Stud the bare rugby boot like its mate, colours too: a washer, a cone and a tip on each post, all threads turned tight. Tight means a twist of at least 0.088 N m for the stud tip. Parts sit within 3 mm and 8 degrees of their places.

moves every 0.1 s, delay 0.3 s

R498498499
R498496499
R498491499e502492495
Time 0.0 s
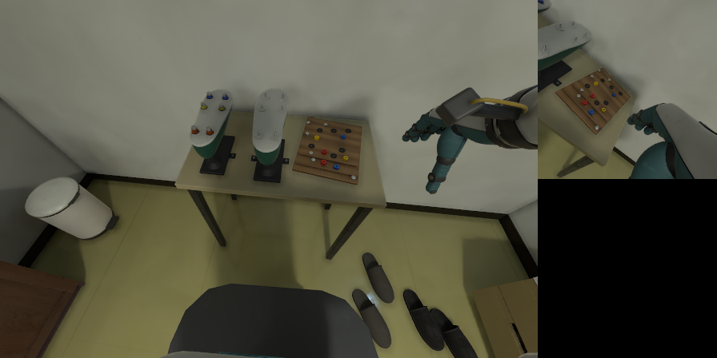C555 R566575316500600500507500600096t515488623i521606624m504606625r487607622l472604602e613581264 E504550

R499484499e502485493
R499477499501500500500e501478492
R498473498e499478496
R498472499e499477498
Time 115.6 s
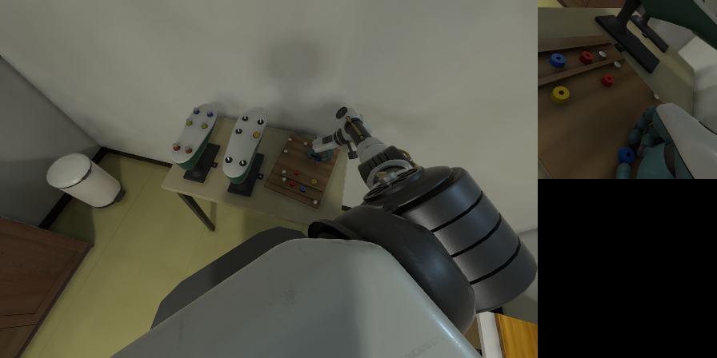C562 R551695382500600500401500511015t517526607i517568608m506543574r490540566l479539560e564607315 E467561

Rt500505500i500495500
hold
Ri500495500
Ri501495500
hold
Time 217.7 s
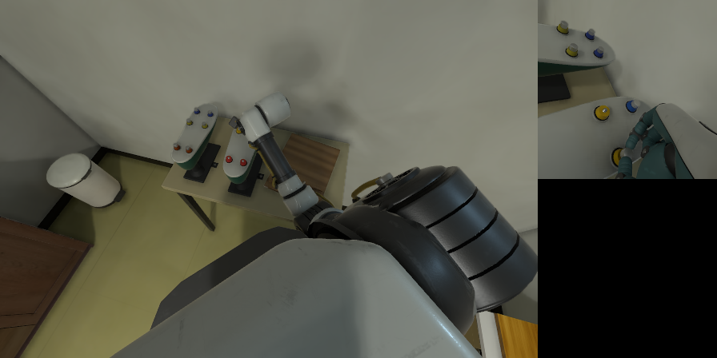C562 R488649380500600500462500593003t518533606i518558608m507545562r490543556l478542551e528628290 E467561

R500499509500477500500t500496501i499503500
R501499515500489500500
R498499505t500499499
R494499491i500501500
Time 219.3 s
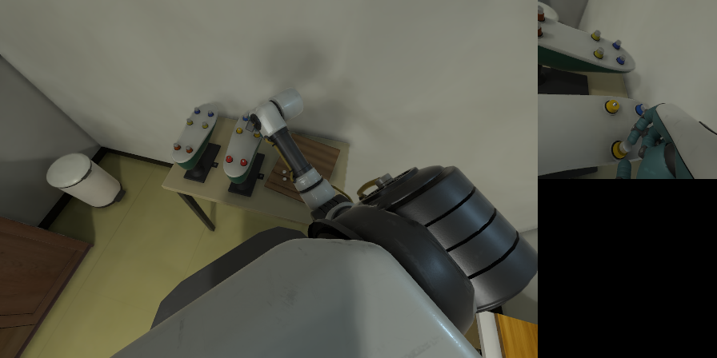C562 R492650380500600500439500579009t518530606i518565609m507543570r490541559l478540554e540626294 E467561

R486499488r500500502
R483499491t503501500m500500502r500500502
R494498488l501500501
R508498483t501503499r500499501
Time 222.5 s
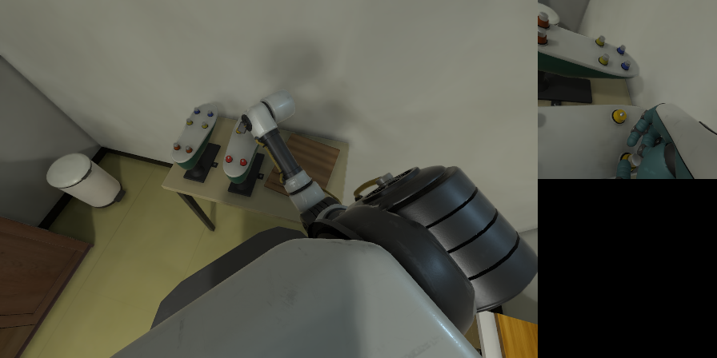C562 R488650377500600500439500579008t519530607i518564608m507543574r490540566l479539559e536628291 E467561

R504500511
R491500516
R485498507
R488498493
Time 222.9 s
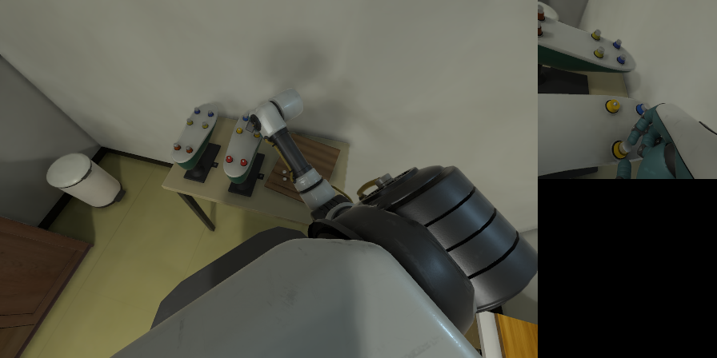C562 R492650381500600500439500579008t518530607i518564608m507543574r490540566l479539559e539626294 E467561

R487499488
R483499492
R493499496t503501499
R506499498t502503498
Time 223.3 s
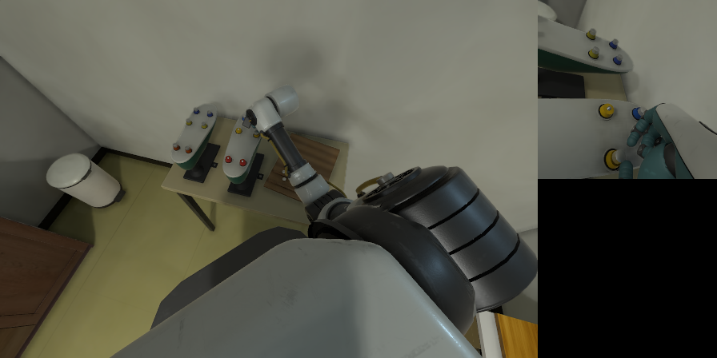C562 R488650382500600500439500579009t515530607i518564608m507543574r490540566l479539559e534626294 E467561

R512499499
hold
hold
Rt499500500
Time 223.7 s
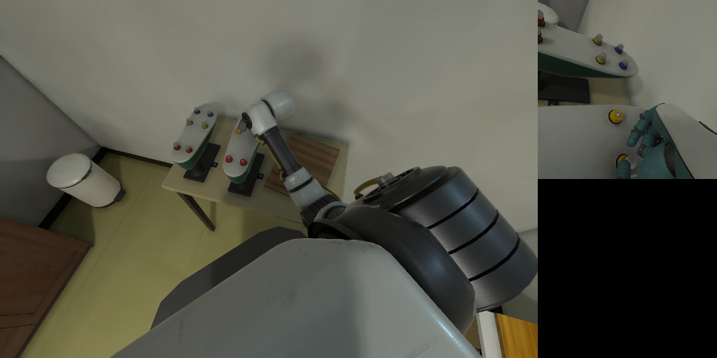C562 R488650380500600500439500579008t518530606i518564608m507543574r490540566l479539559e535627294 E467561

hold
hold
R500499509
R501500515
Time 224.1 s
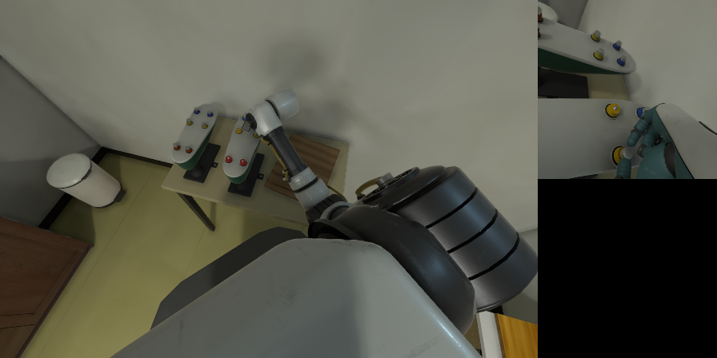C562 R488650380500600500439500579007t518531606i518564608m507543574r490540566l479539559e535627294 E467561

R500499507
R494500493
R486499490
R482499491
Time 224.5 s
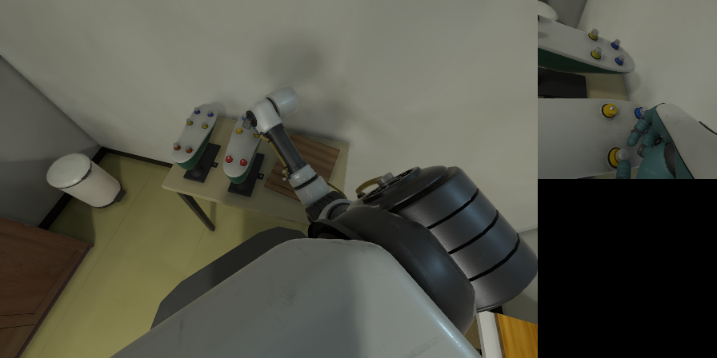C562 R489650384500600500438500579009t517529607i518564608m507543574r490540566l479539559e535625297 E467561

R492498488
R505498484t502502498
R513499492
R511498505
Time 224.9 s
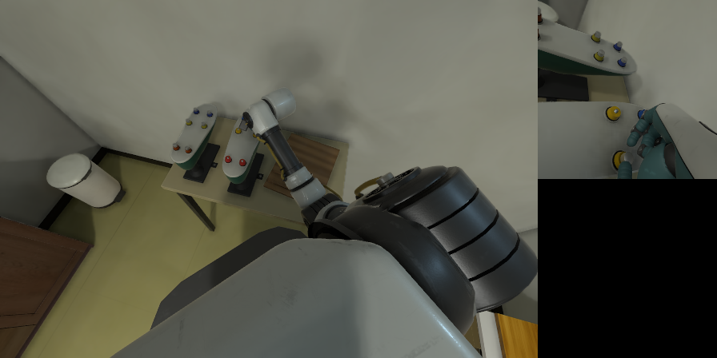C562 R485650380500600500438500579009t517529607i518564608m507543574r490540566l479539559e531627293 E467561

R512498509t500500501
R515498508
R505500511
R492500515
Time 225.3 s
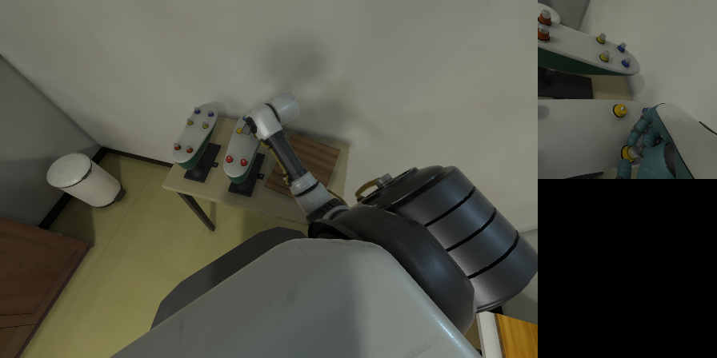C562 R490650379500600500438500579008t518530606i518565608m507544574r490540566l479539559e538627293 E467561

R486498506
R488498492
R487499488
R484499491
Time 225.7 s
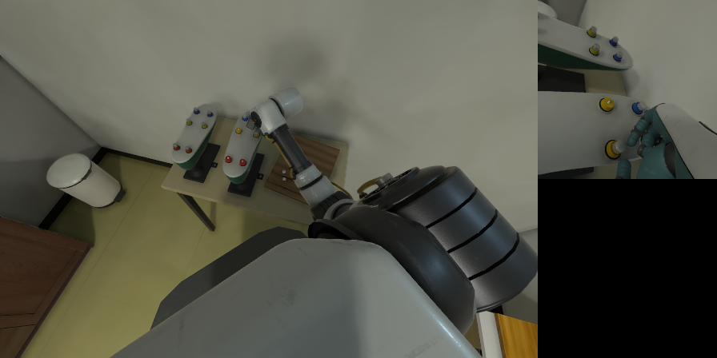C562 R489650383500600500439500579008t517530607i518564608m507543574r490540566l479539559e535625296 E467561

R492499493t507500500
R502499493499498501500
R504499494499486501500t511501499
R502498498500474500500t508501498
